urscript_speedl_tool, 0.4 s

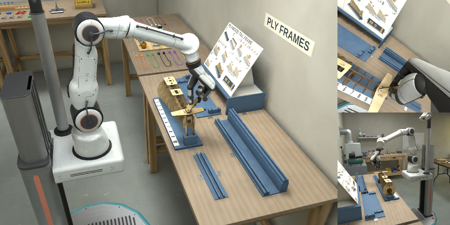R 115 823 1298, -33 94 -10, 93 34 16, 0, tips 21 56 176, 23 75 178, 9 64 89, -15 61 80, -31 59 72. Base. Camera 1051, 0 56 83, 100 0 0

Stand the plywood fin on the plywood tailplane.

speedl(in_tool([0.001, 0.002, 0.002, -0.17, 0.01, -0.02]), a=5)
rq_move(255)
set_thumb([0.000, 0.000, 0.000])
set_index([0.000, 0.000, 0.000])
set_middle([0.000, 0.000, 0.000])
set_ring([0.000, 0.000, 0.000])
set_little([0.000, 0.000, 0.000])
set_base([0.000, 0.000, 0.000])
